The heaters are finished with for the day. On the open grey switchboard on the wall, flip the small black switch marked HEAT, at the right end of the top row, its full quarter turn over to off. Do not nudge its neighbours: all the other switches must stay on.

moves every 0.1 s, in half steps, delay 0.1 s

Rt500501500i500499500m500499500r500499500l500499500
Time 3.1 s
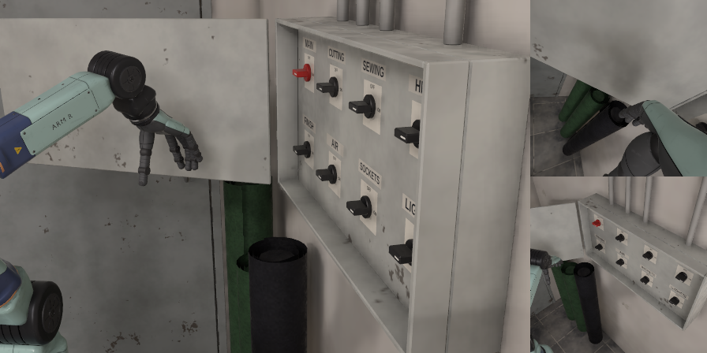C519 R448592536500600500555500584096t515488623i521606624m504606625r487607622l472604602e376574445

R504496491501502497500t500512501i500488501m500488500r500488500l500491505
R508492476505504492500t500511501i500487501l500492504
R517482452509506487500t500515501i500487501m500488500r500489500
R524474426513508480500t500513500i500488500m500488500r500489500l501490504e480550446
R532464401516512473500t500513500i500488500m500488500r500488500l500487502e481568429
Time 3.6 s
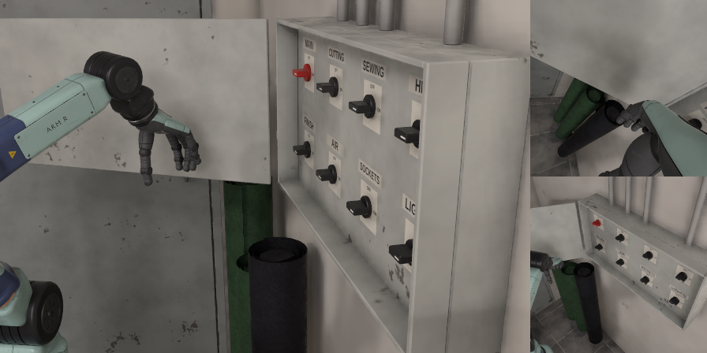C519 R450590532504600502556496582075t515502624i521591626m504593625r488594622l472594608e374576443

R539458383520514468500t500512500i500490500m500488500r500488500l500487501e482584419
R546454371522516464500t500512500i500489500m500488500r500488500l500490500e485594417
R549454365524516463500t500502500i500498500m500499500r500494500l500497499e482596424
R550454362524516463500t501513498i500492499m500497499r500494500l500497500e492600427
R552454361524516463500t500502500i500497500m500495500r500496500l500497500e491596437
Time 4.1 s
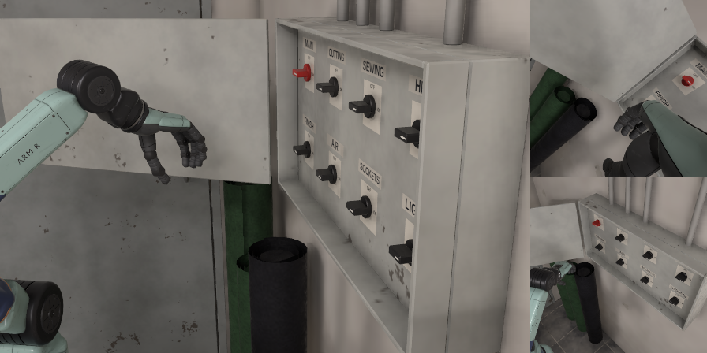C519 R459582510526596515560472575046t515517624i521577626m504579625r488577622l473578609e371591429

R552454361523516462500t500503500m500495500e492592446
R554454361525516461500m500496500
R554454361525516461500t500510498i500494499
R555454363526516462500t500499500i500499500m500499500e490570469
R557456365526516462500t500498500i500501500
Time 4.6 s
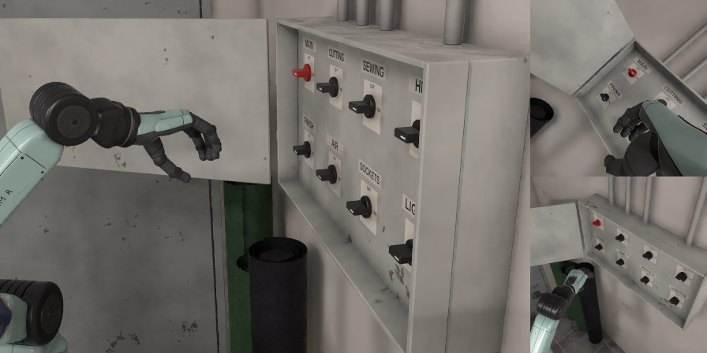C519 R470572484550583526557446562032t515525624i521571625m504574625r488574622l473576609e370608418

R558456364527518464500
R561456364526518462500
R563458368527520464500
R566458368526520462500
R567458370526522462500e528546485
